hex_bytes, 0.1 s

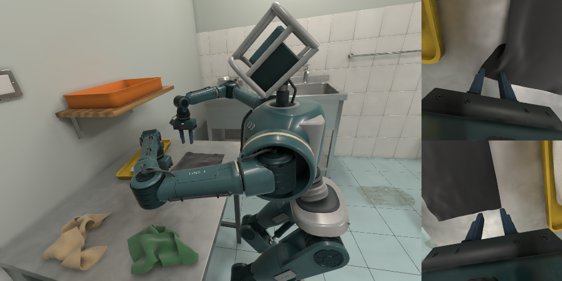R -167 427 932, -1 100 -2, -96 -1 28, 36. L -261 495 692, 0 100 1, 96 1 -27, 30. Base. Camera 1330, -4 42 91, 99 10 0

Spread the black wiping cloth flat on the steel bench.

800800800800800800AC580080C80B800800800B94800800800
